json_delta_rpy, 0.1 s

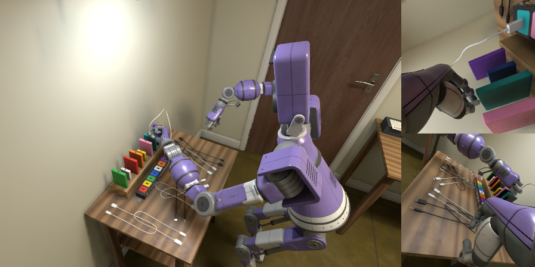R 467 -268 119, 2 3 -100, 34 94 4, 13, tips 17 27 107, 17 67 108, 6 44 74, -10 40 66. L 724 -16 176, 98 -4 -18, 1 99 -14, 0, tips 14 -38 124, 26 -52 125, 6 -54 126, -10 -43 56. Base. Camera 182 803 1049, 24 -71 -66, -92 -38 8

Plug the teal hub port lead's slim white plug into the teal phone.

{"left": {"position": {"x": 0.5, "y": 0.8, "z": -0.3}, "rotation": {"roll": -0.5, "pitch": 0.2, "yaw": 0.0}, "thumb": {"thumb_x": 0.7, "thumb_y": -3.5, "thumb_z": -3.5}, "index": {"index_x": -0.5, "index_y": 2.1, "index_z": -1.3}, "middle": {"middle_x": -0.6, "middle_y": 2.0, "middle_z": -1.5}}}
